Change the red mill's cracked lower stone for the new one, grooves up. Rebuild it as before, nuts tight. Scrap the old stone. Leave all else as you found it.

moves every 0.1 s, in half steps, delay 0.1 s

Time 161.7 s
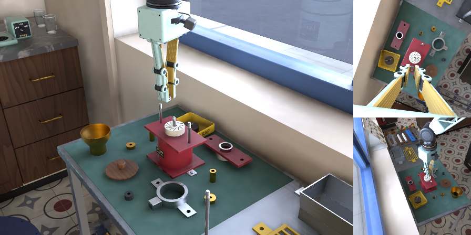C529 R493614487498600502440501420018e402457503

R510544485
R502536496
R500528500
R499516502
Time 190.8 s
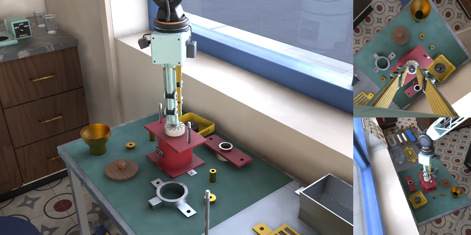C529 R497626483500600501515499599034e410464500

R500500500500418500500
R500500500500418500500
R500500500500420500500
R500500500500420500500
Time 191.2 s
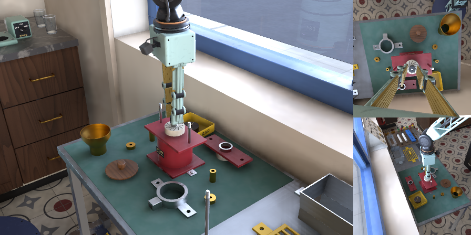C529 R497626483500600500456500590034e410464500

R500502500500420500500
R500500500500418500500
R500498500500418500500
R500500500500418500500
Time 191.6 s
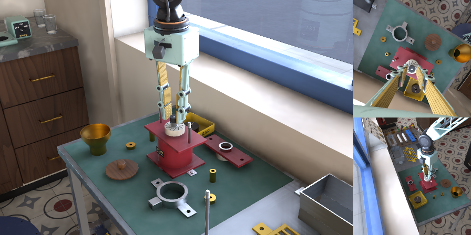C529 R497626483500600500413500548034e410464500

R500502500500420500500
R500500500498420499500
R500500500498418499500
R500500500500432500466
